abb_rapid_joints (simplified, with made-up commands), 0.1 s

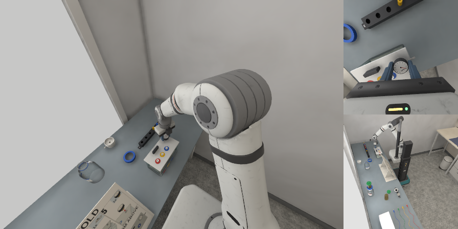R joints -61 28 110 0 41 -11, 302 436 151, 1 1 -100, 95 -31 1, 39. Torso joints 523. Base. Head 33 46. Camera -9 193 755, 59 37 -72, 54 -84 0
MoveAbsJ [-61.1,28.4,110.3,-0.4,40.8,-10.5], v10, fine, tool0;
g_MoveTo 38.9;
Set_torso [522.8];
Set_base [0.0,0.0,0.0];
Set_head [32.5,46.1];

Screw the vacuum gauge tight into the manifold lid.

MoveAbsJ [-61.0,28.4,110.4,-0.1,40.6,15.7], v20, fine, tool0;
g_MoveTo 37.1;
